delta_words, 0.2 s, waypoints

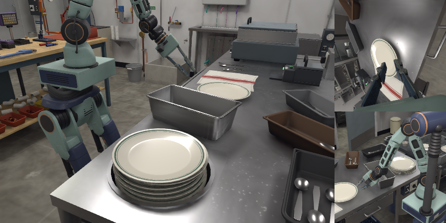R 105 323 1165, 67 73 -8, -74 68 -1, 28. Camera 445, 1 42 91, 100 -1 0

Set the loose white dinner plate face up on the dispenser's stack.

R down 23 away 27 tipaway 1 cw 7 tipright 5
